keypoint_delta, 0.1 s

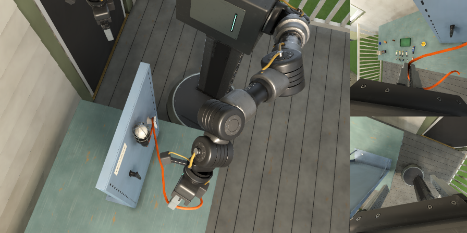R -240 878 693, 1 100 5, -27 -5 96, 110. L -1 828 73, -42 78 -46, 35 61 71, 6. Camera 2233, 0 93 36, 100 0 0

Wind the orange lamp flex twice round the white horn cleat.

R501500499499500500499499500 L523565465499500501504508509
